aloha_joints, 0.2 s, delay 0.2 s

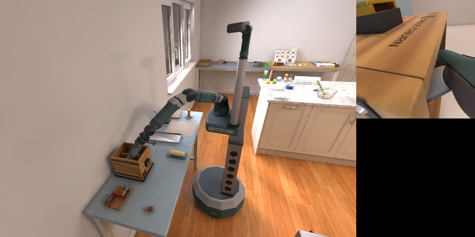R joints -51 61 64 4 -56, 571 605 120, 65 1 -76, -5 100 -2, 8, tips 12 34 124, 21 56 126, 4 58 126. Torso joints 727. Base. Camera -54 1272 908, 31 -80 -51, -94 -34 -4
[-0.894, 1.065, 1.113, 0.062, -0.975, 0.08, 0.012, 0.034, 0.124, 0.021, 0.056, 0.126, 0.004, 0.058, 0.126, 0.727, 0.000, 0.000, 0.000]

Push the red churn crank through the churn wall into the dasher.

[-0.894, 1.065, 1.113, 0.062, -0.976, 0.20, 0.014, 0.031, 0.124, 0.021, 0.064, 0.125, 0.004, 0.064, 0.125, 0.727, 0.000, 0.000, 0.000]
